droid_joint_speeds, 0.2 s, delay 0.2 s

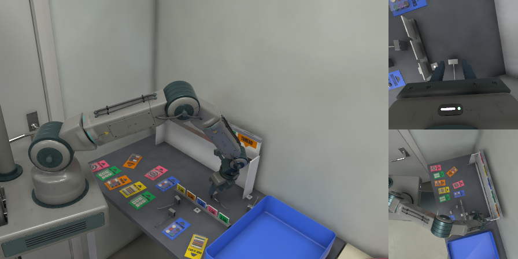R joints 20 64 13 81 10 44 -118, 630 -48 50, -5 34 -94, 99 11 -1, 42. Torso joints 609. Base. Camera -15 -847 906, 47 73 -50, 86 -50 8

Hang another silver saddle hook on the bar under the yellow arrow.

[0.02, 0.02, 0.01, 0.00, 0.01, -0.02, -0.01, 0.98, 0.000, 0.000, 0.000, 0.00]
